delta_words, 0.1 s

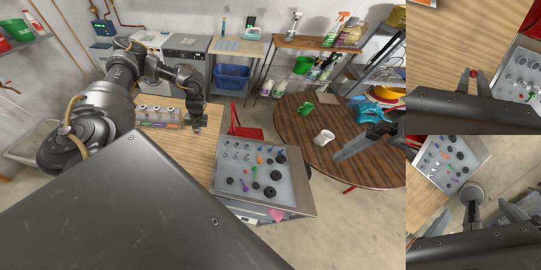R 303 226 81, 0 100 0, 75 0 -67, 110. L -33 588 465, 0 100 0, 99 0 -11, 17. Base. Head 42 53. Camera 1585, 0 80 60, 100 0 0

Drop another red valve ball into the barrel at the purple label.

R right 0 tipaway 0 L left 49 up 15 away 38 tipaway 0 close 5
